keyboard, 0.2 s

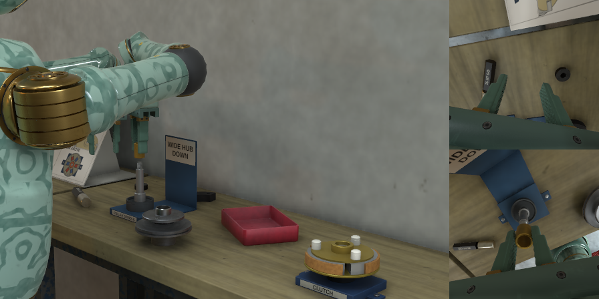R -185 313 1598, 0 100 0, 50 0 -87, 23. L -299 360 1806, 0 100 0, 93 0 38, 50. Base. Camera 472, 0 19 98, 100 -1 0

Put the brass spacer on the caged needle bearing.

R> f8 x8
